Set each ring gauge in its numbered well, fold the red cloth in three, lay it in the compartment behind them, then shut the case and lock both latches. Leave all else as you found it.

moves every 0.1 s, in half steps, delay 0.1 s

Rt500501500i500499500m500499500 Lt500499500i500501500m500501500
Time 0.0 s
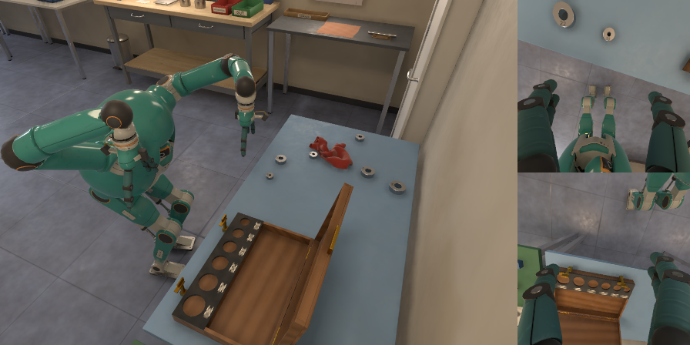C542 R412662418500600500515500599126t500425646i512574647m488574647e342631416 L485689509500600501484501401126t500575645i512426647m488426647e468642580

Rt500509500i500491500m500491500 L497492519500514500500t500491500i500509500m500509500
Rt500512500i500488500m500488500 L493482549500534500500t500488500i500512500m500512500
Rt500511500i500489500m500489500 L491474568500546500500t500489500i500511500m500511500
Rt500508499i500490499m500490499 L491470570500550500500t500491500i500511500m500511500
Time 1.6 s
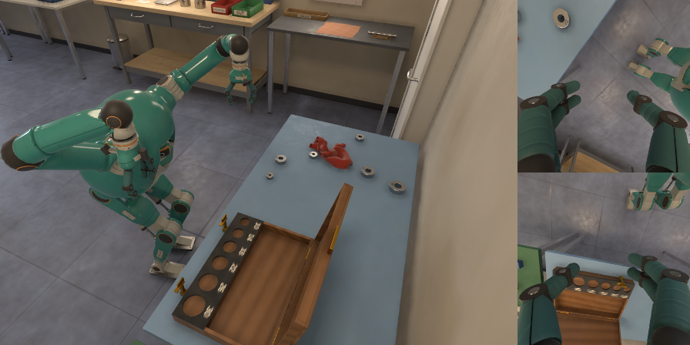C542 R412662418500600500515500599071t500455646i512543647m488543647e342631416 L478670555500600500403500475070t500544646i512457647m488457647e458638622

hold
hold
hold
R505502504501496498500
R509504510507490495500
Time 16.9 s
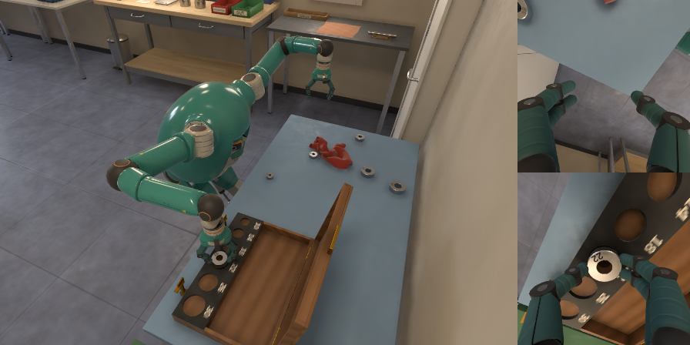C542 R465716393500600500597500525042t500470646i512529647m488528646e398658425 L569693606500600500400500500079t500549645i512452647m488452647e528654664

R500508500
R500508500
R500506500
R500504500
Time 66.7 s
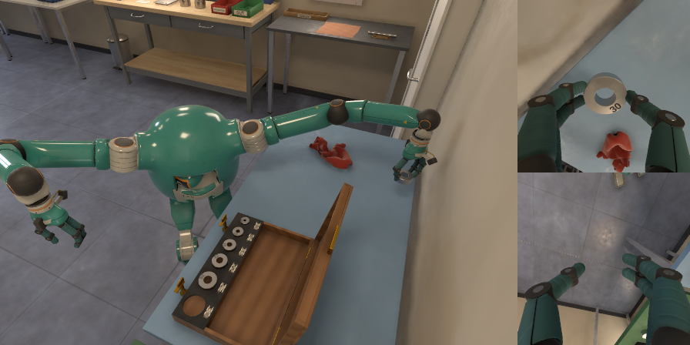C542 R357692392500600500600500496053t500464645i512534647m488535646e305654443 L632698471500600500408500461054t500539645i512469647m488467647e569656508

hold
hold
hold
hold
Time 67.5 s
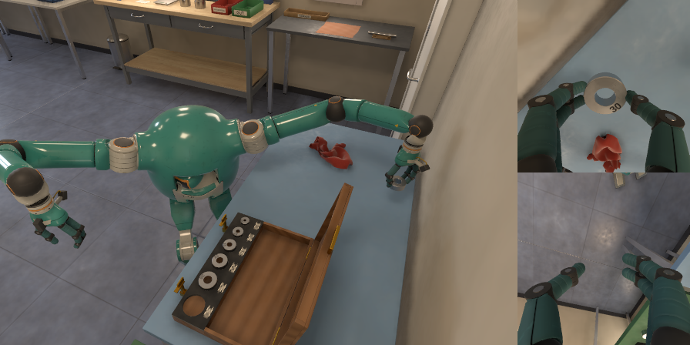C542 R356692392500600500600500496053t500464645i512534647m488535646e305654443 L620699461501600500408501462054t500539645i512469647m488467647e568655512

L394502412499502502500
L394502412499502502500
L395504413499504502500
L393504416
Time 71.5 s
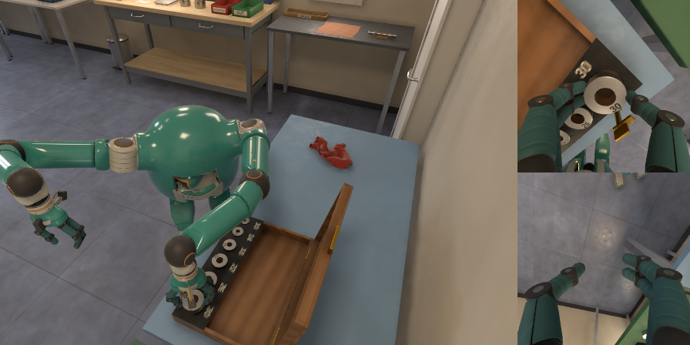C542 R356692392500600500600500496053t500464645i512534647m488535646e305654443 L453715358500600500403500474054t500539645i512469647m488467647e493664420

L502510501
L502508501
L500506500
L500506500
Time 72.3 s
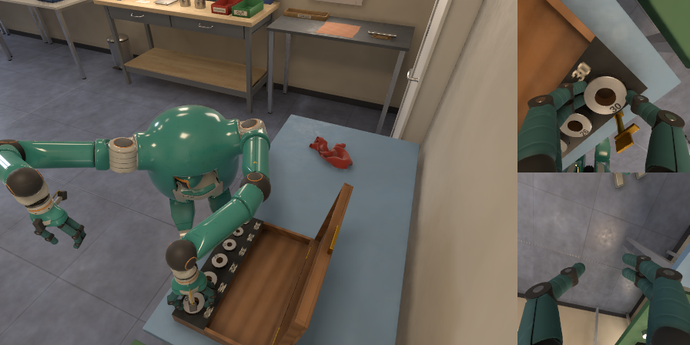C542 R357692392500600500600500495053t500464645i512534647m488535646e305654443 L453718358500600500403500474054t500539645i512469647m488467647e494666420

R574500520500506500500t500505500i500495500m500496500 L500498500t500501500i500498500m500498500
R573500519501508498500t500504500i500496500m500496500 L500488503t500502500i500497500m500497500
R573500519501508498500t500504499i500497499m500498500 L502446507t500503500i500496500m500496500
R574500520500508500500t500510498i500492498m500492499 L508402515500502500500t500508500i500489500m500490500
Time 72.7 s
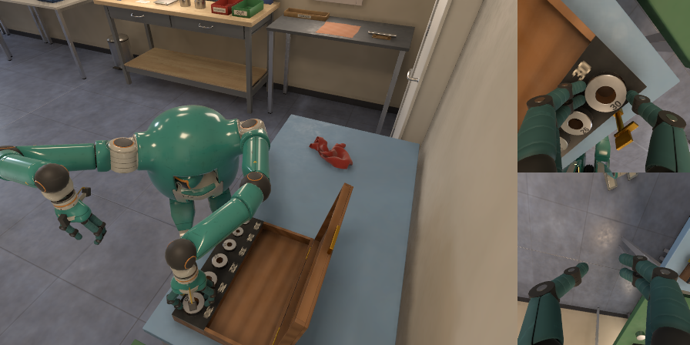C542 R373692396500600500599500490043t500470645i512529647m488530646e310653434 L453716359500600500403500474058t500541646i512467647m488465647e494666420

R573498522500506500500t500502500i500498500m500499500 L526398540500512500500t500507500i500489500m500490500
R571500520501506498500t500498501i500501501m500499501 L547420565502524501500t500503500
R573500519501508498500i500503501e547488450 L568456575500540500500
R576500519501508498500e551484451 L577484577500556500500e617490535
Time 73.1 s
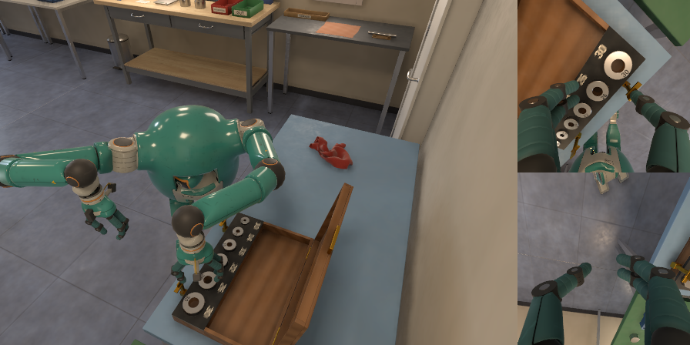C542 R386692400500600500599500485036t500474645i512526646m488527646e318652422 L458698367500600499401500483074t500548646i512457647m488456647e504656423

R573500519501506498500t500499500 L579498577502564501500
R571500520500506500500 L581500575503564500500
R573500519500508500500 L581500575501564498500
R573500519501508498500 L582498576500564500500
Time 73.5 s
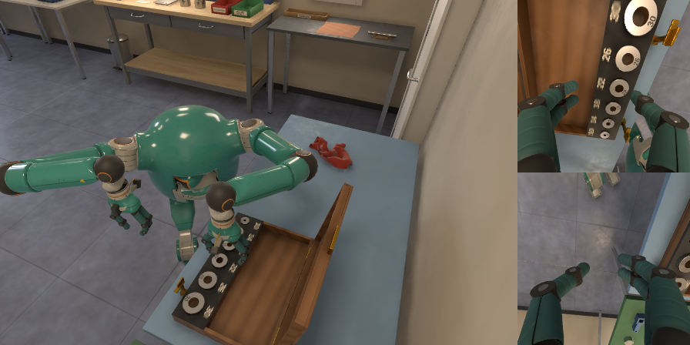C542 R404692405500600499598500479040t500471646i512528647m488528647e330649412 L477695385500600499405501532074t500547646i512455647m488455647e529655432

R571500520501508498500 L582500576503564500500
R571500520500508500500 L581500575503564500500
R573500519500506500500e573482472 L581500575501564498500e574504577
R568500518501506498500 L575498570501560498500
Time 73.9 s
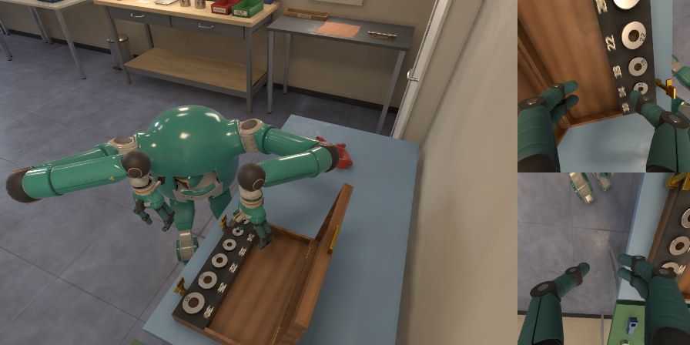C542 R418692408500600500596500474040t500471646i512528647m488528647e345647403 L492695400500600499427501569074t500547646i512455647m488455647e548657446

R542500512 L547498544503538500500
hold
R498500499500500500500
hold
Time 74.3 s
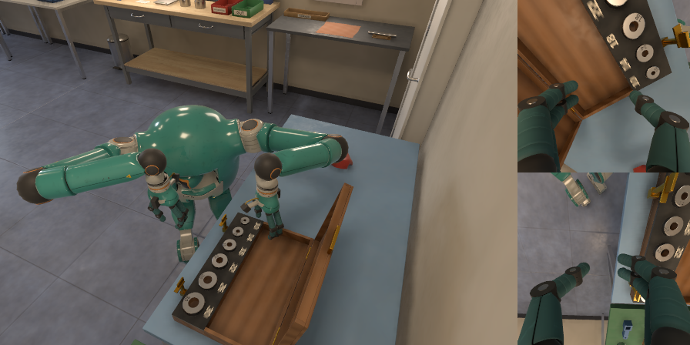C542 R428692411500600500596500471040t500471645i512528647m488528647e355645400 L503695410500600500450500587074t500547646i512455647m488455647e557658457

hold
B499502505
R498500499 B497506514
B494510525
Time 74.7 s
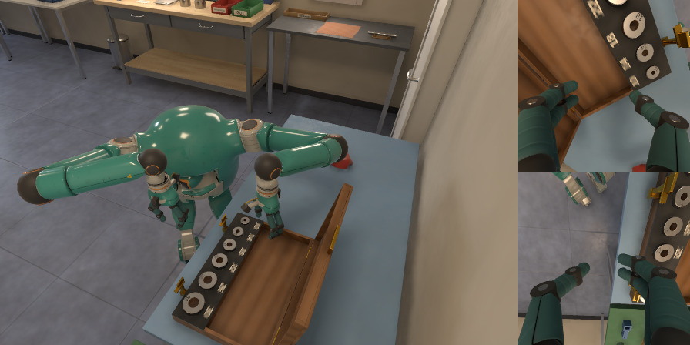C542 R429692411500600500596500472040t500471645i512528647m488528647e355644400 L504695411500600501449500586074t500547646i512455647m488455647e557658457

B492513535
B491517544
B489520553
B487523560
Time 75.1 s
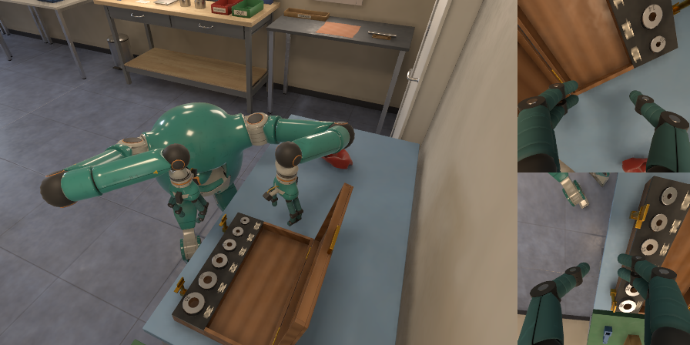C542 R445692417500600500599500483040t500471645i512528647m488528647e371645397 L520695425500600501439500579074t500547646i512455647m488455647e566658475

B485525566
B483527571
B482528576
B482529578
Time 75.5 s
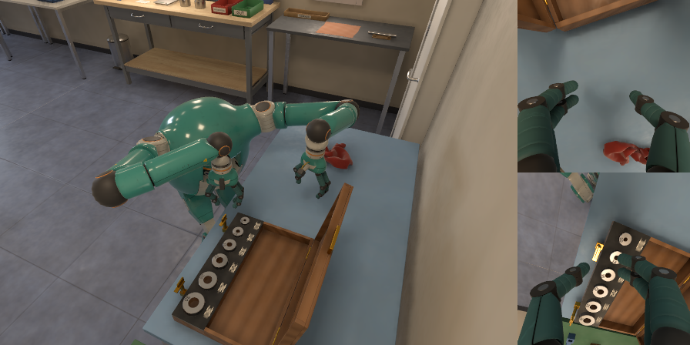C542 R473692432500600500600500504040t500471645i512528647m488528647e403645398 L544695456500600501424500565074t500547646i512455647m488455647e579658512

B482529579
B482529579
B482529578
B483528575
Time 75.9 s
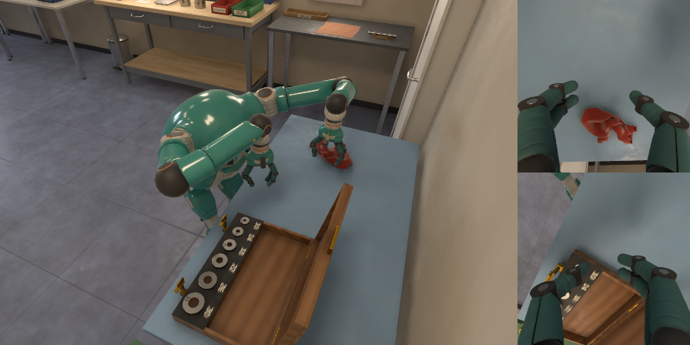C542 R500692457500600500596500528040t500471645i512528647m488528647e440645406 L564695497500600500411500545074t500547646i512455647m488455647e583658559

B484526571
B485524566
B487522559
B489519551
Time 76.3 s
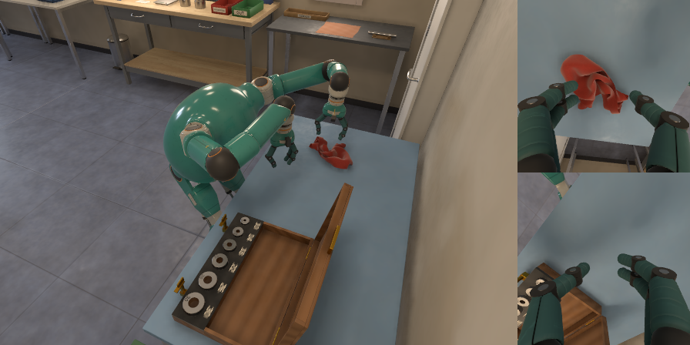C542 R518692483500600500588500548040t500471645i512528647m488528647e471645421 L572695535500600500403500525074t500547646i512455647m488455647e578658602

B491516543
B493513534
B495509524
B497505513
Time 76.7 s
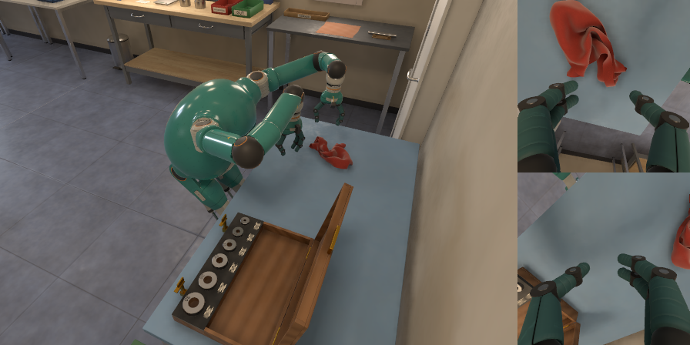C542 R526692498500600500582500557040t500471645i512528647m488528647e489644434 L573695556500600500401500514074t500547646i512455647m488455647e570658627

hold
hold
hold
hold
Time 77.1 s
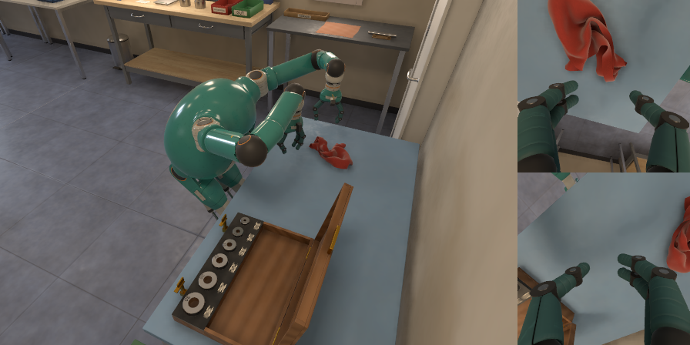C542 R527692501500600500581500559040t500471645i512528647m488528647e491644436 L573695560500600501401500512074t500547646i512455647m488455647e568658631

hold
R528506547 L540528492500514500500t500493500i500506500m500506500
R558514595 L581554484500528500500t500488500i500512500m500511500
R573518615 L591562487500530500500t500488500m500511500
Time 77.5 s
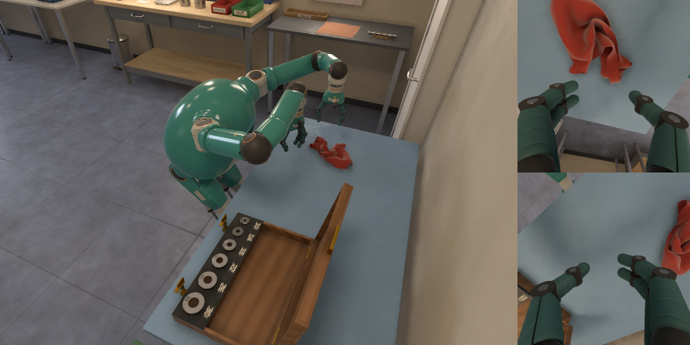C542 R531693508500600500581500559040t500471645i512528647m488528647e495644439 L579699559500600501402500519069t500544646i512458647m488457647e569659631

R571516614500502500500e583496603 L580552488498526499500t500488500i500512500m500512500
R567514613e571496609 L556538489498520499500t500488500i500512500m500512500
R567516613501502498500e561504611 L540528492498514499500t500497499i500503499m500503499
R568520612e553510614 L529520496498510499500t500486496i500512497m500512497
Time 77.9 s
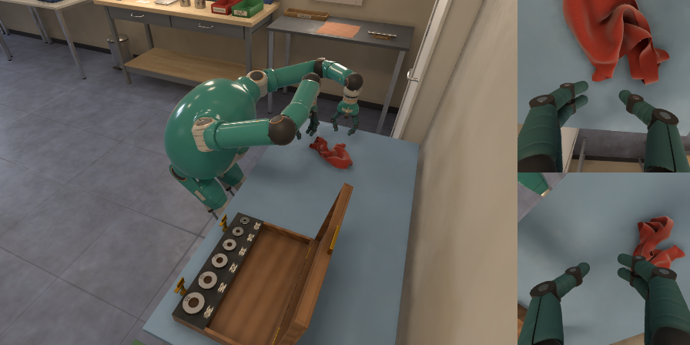C542 R546697533499600499581501558040t500471645i512528647m488528647e515644462 L594709557499600500407499536041t500529646i512472647m488471647e572666626

R567524610501502498500e543514617 L520512498500508497500t500498499i500502499m500503499
R563536602 L510506498t500486497i500511498m500511498
R555546590 Lt500501502i500500501m500500501
R542544566 L500500500t500494499i500505499m500505499
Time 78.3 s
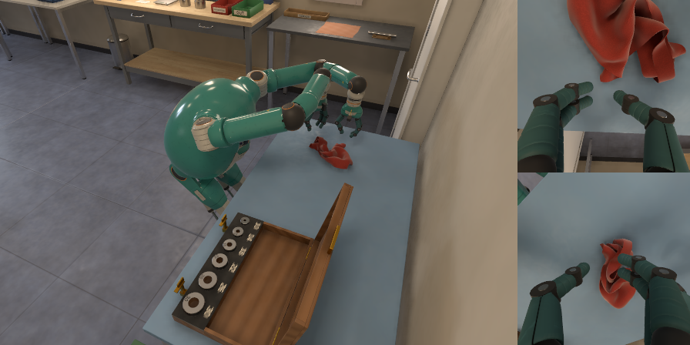C542 R560704556499600499582501557040t500471645i512528647m488528647e525648488 L598711556500600500408500540025t500520643i512479645m488478645e572667625

R528536544 Lt500505502i500497501m500498501
R519524527 Li500498501
R512516517
R506508508
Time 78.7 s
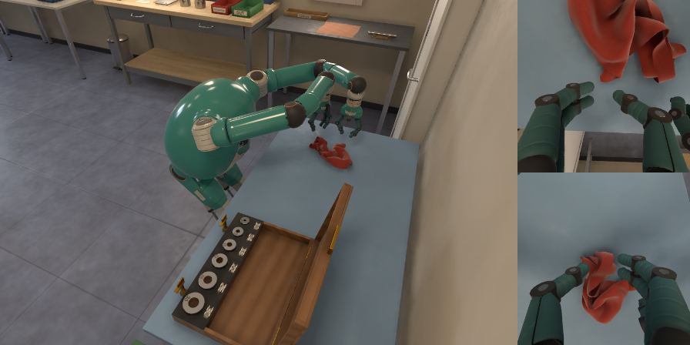C542 R566710565500600499582501557040t500471645i512528647m488528647e527654501 L597711556500600500408500540028t500523645i512478646m488478646e572667625

R503502503
hold
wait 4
R500500497
hold
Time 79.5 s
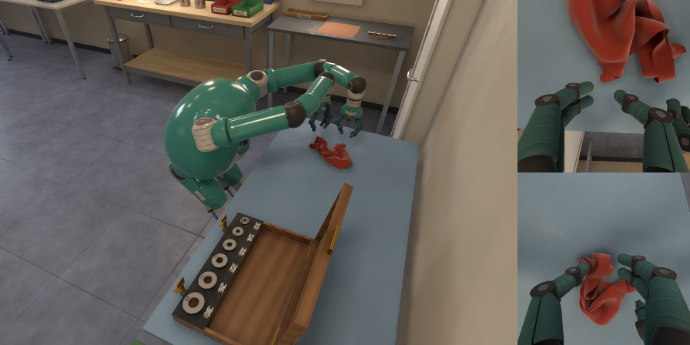C542 R566711566500600500582500558040t500471645i512528647m488528647e527655502 L597711556500600500408500540029t500524645i512477646m488477646e572667625

hold
hold
R498534496 L497530497
R496566492e507526488 L494560498
R496568492 L497564497
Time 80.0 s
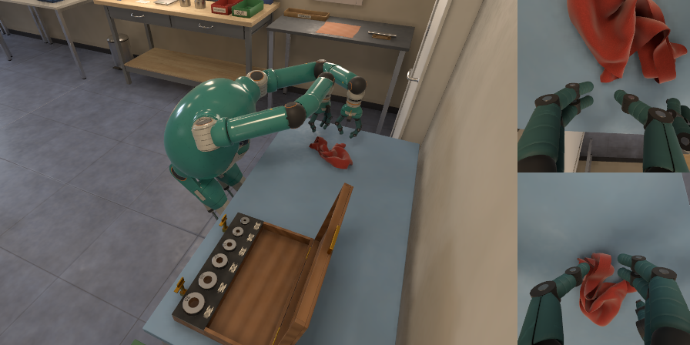C542 R566714565500600500582500558040t500471645i512528647m488528647e528656501 L597713556501600500408500540029t500524645i512477646m488477646e572668625

R498552496500502500500 L498550499
R498538499 L497538500
R498528499 L497530500
R500522500 L498522499
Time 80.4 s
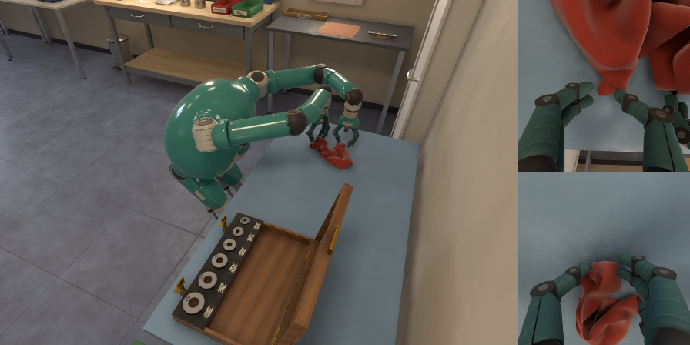C542 R566725564500600500582500557040t500471645i512528647m488528647e529662499 L597724556500600500408500540029t500524645i512477646m488477646e572674626

R500516500 L500516497
R500508500 L500508500
hold
hold
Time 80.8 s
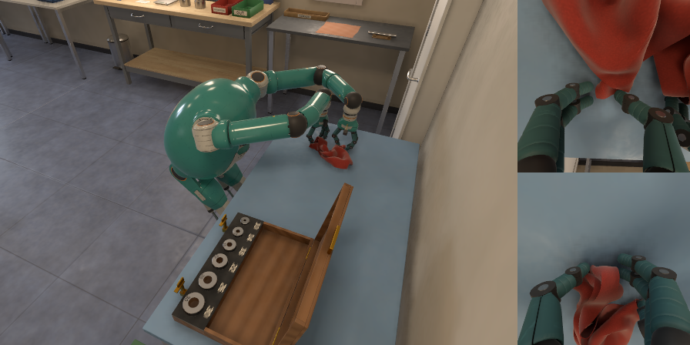C542 R566729564500600500582500557040t500471645i512528647m488528647e529663499 L596728556500600500408500540029t500524645i512477646m488477646e572675626

hold
Rt500505500i500495500m500495500 L502506501t500496500i500505500m500504500
hold
Ri500495500
Rt500505500i500495500m500494500 Lt500496500i500505500m500504500
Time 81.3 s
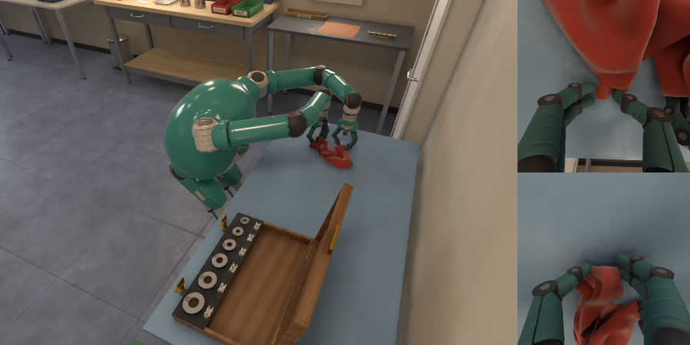C542 R565729564501600500582500557033t500474645i512524647m488525647e529663499 L596728556500600500408500540023t500521645i512481646m488480646e572675626

Rt500505500i500495500m500495500 Li500505500m500504500
Rt500505500i500495500m500495500 L501506498t500497500
Rt500505500i500495500m500495500 Lt500497501i500505500m500504500
Rt500505500i500495500m500495500 Lt500497501i500504500m500504500
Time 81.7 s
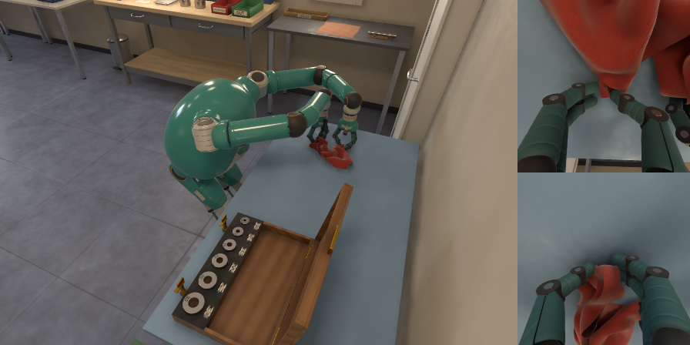C542 R565729564500600500582500557025t500478645i512519647m488521647e529663499 L596728556500600500408500540016t500517645i512485646m488484646e572675626

Rt500505500i500495500m500495500 Lt500497501i500504500
R502506501t500505500i500495500m500495500 L502508501t500496500i500505500m500504500
Rt500505500i500495500m500495500 Lt500496500i500505500m500504500
Rt500505500i500495500m500495500 Li500505500m500504500
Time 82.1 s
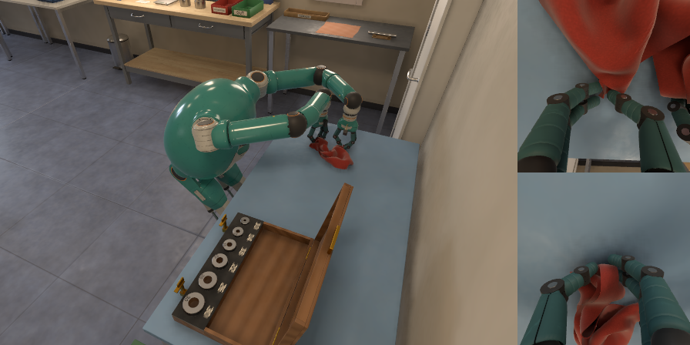C542 R565729564500600499582500557014t500483645i512513647m488516647e529663499 L596728556500600500408500540006t500513645i512490647m488488646e572675626

Rt500505500i500495500m500495500 Lt500497501i500505500m500504500
Rt500505500i500495500m500495500 Lt500497501i500505500m500504500
Rt500505500i500494500m500495500 Lt500497501i500505500m500504500
Rt500505500i500494500m500495500 Lt500496501i500505500m500504501
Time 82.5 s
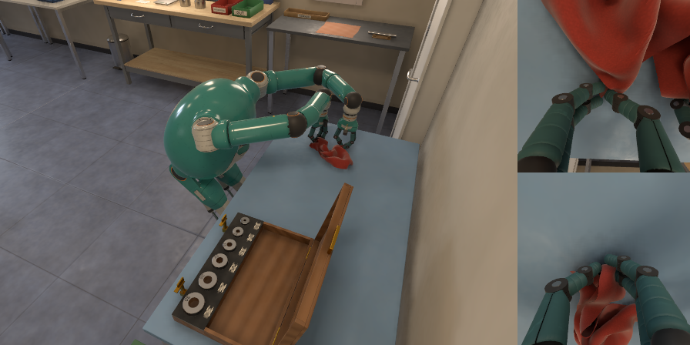C542 R565729564500600499582500557005t500488645i512509647m488511647e529663499 L596728556500600500408500540000t500509645i512494647m488492646e572675626

Rt500505500i500494500m500495500 Lt500501500i500506499m500504500
Rt500505500i500495500m500495500 Lm500505500
Rt500505500m500495500 Lt500493497i500507497m500504498
R500508500t500506500m500494500 Lt500481491i500516492m500512494
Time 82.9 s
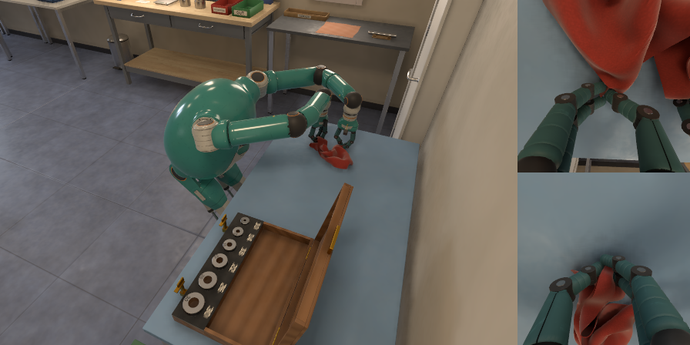C542 R565729564500600500582500557000t500492646i512502647m488506647e529663499 L597728556501600500408501540000t500510645i512496648m488497647e572675626

Rt500506499m500494499 Lt500470482i500524486m500520488
Rt500513493i500489495m500489495 Lt500469479i500527483m500521486
Rt500526484i500480488m500479488 Li500527484
Rt500534476i500474483m500471483 Lm500518488
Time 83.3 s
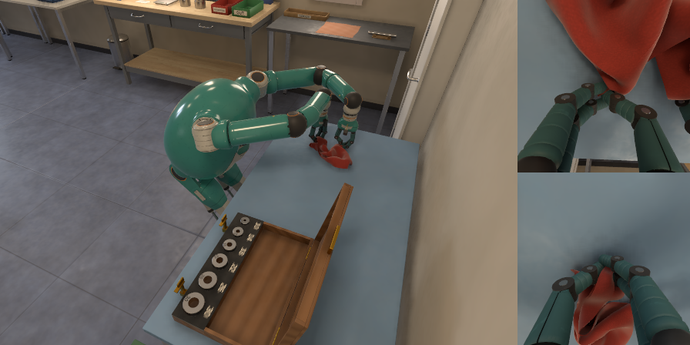C542 R566729564501600500582500557000t500494646i512499646m488505648e529663499 L597728556501600500408501540000t500504644i512497647m488502644e572675626

Rt500532478m500472484 Lt500472481
Rt500530479i500480487 Lm500517489
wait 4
R498464499 L499466502e500476497
R497422497 L497424503
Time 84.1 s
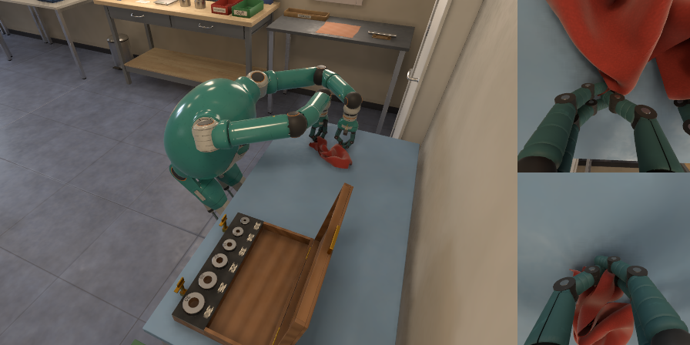C542 R566729564501600500582500557000t500498644i512495644m488505647e529663499 L597729556501600500408501540000t500504644i512497647m488502643e572676626

R493402486502506501500e487444484 L496402502
R485410474502516501500e486442476 L489410504
R479418459500528500500 L485418506
R472426446499536502500 L481426507
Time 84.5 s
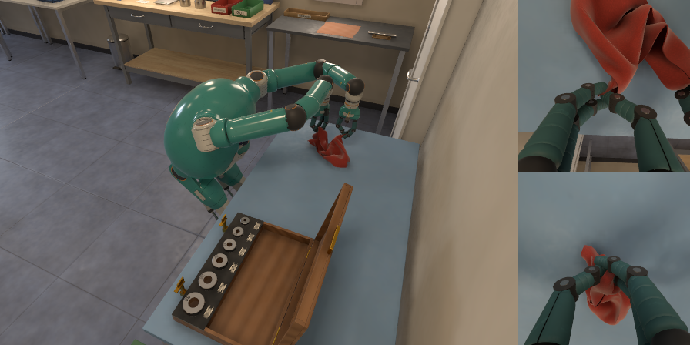C542 R564713562500600500584500554000t500498644i512495644m488505647e527653496 L596713556500600500408500540000t500504644i512497647m488502643e572667625

R469428438499540502500 L476430506e490452502
R467430436499542502500 L474430507e488448505
R466432435500542503500 L470432511e484448510
R466436435500542503500 L463436513e483454514
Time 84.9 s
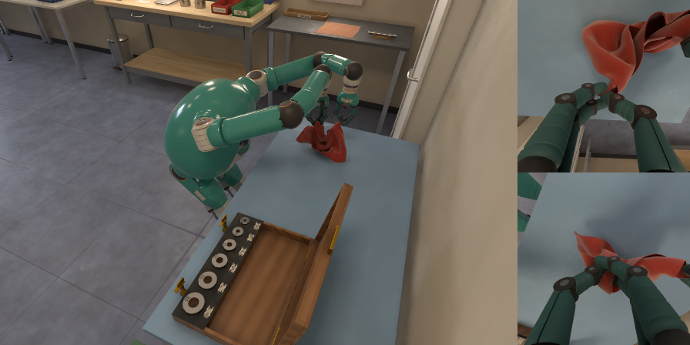C542 R558695548501600500597500525000t500498644i512495644m488505647e522642483 L590695558501600500408501540000t500504644i512497647m488502643e570657626

R464442431499542502500 L450442516e480456517
R462446427500542500500 L439446520e477456525
R460450423500542500500 L433450525e477466528
R460448423499540502500 L430448525e480472525
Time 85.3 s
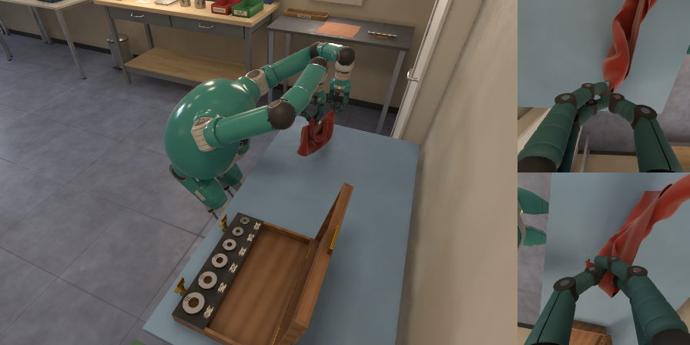C542 R550682533501600500600499493000t500498644i512495644m488504647e513634469 L580682561501600500408501540000t500504644i512497647m488502643e565647630

R460450423500540503500 L427450525
R464454428500538503500t500527480 L434454523
R477472455499524502500 L460474514
L488492505
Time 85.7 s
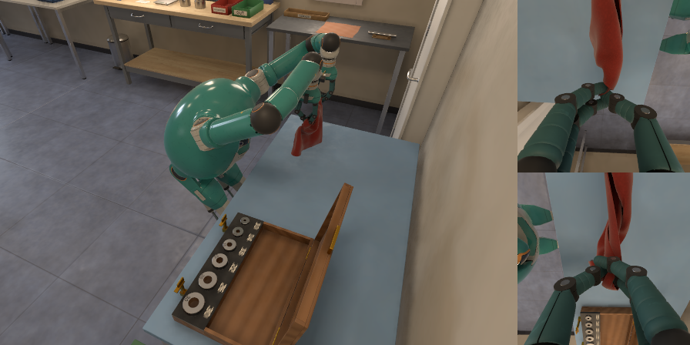C542 R541671517500600501593500463000t500499644i512494644m488505647e501629455 L564671567501600500408501540000t500504644i512497647m488502643e561642635

L502500504
hold
R500502497
hold
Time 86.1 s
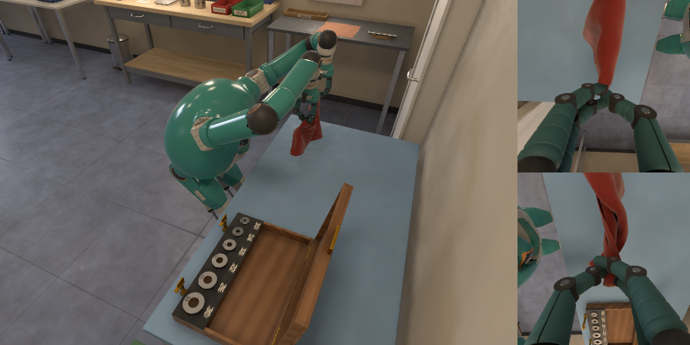C542 R540670515500600500592500460000t500500643i512494643m488505647e499629454 L563670567500600500408500540000t500504644i512497647m488502643e561641635

hold
Rt500525482i500483489
hold
hold
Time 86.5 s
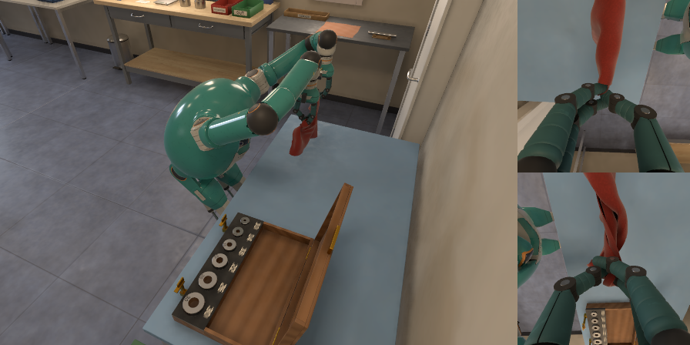C542 R540670515500600500592500460000t500500643i512493643m488505648e499629454 L562670567500600500408500540000t500504644i512497647m488502643e561641635

hold
hold
hold
hold
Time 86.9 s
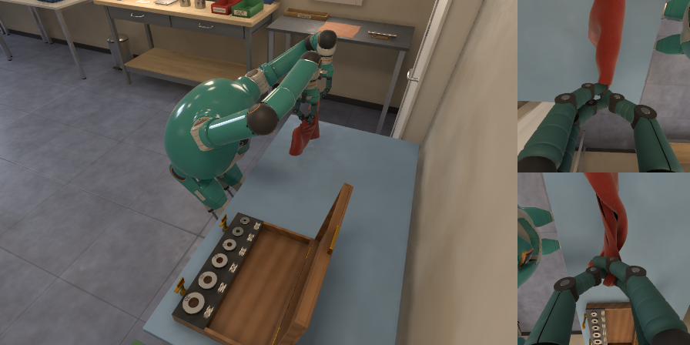C542 R540670515500600500592500460000t500500643i512493643m488505648e499629454 L562670567500600500408500540000t500504644i512497647m488502643e561641635

hold
R480534509 L481534510
R460568516e496512483 L462568518
R467584514e500518484 L469586516
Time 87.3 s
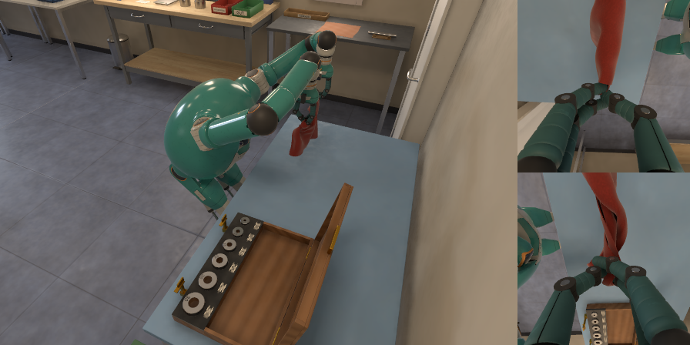C542 R538673516500600500592500460000t500500643i512493643m488505648e499630454 L561672568500600500408500540000t500504644i512497647m488502643e561642637

R488588505 L489588507
R518586491 L522586492e506526508
R546578479 L548580480
R561572473 L563572474
